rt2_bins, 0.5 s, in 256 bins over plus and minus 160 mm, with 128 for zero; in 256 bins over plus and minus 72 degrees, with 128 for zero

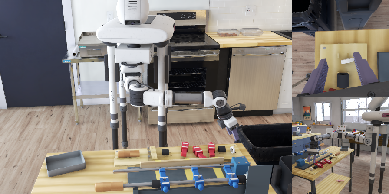R 554 542 922, -18 39 -91, 92 40 -1, 47. Base. Camera 1897 313 1670, -91 -13 -39, -14 99 -2

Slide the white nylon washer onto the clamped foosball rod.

0 136 123 103 129 128 128 152 128 128 128
